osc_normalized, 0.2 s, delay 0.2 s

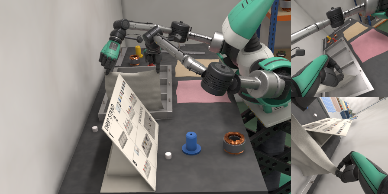R 731 -108 228, 42 -7 -90, 20 98 2, 0, tips 15 41 124, 16 56 125, 6 45 63, -10 42 56, -22 41 52. L 508 -63 225, 0 0 -100, 11 99 0, 0, tips 15 -40 123, 16 -55 124, 6 -45 63, -10 -43 56, -22 -42 51. Base. Camera 722 1360 845, -9 -88 -46, -99 14 -7

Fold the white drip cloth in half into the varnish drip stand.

[0.004, 0.022, 0.078, 0.000, 0.000, 0.000, 1.00, 0.000, 0.000, 0.000, 0.000, 0.000, 0.000, 0.000, 0.000, 0.000, 0.000, 0.000, 0.000, 0.000, 0.000, 0.000, 0.000, 0.023, 0.077, 0.000, 0.000, 0.000, 1.00, 0.000, 0.000, 0.000, 0.000, 0.000, 0.000, 0.000, 0.000, 0.000, 0.000, 0.000, 0.000, 0.000, 0.000, 0.000, 0.000, 0.000, 0.000]
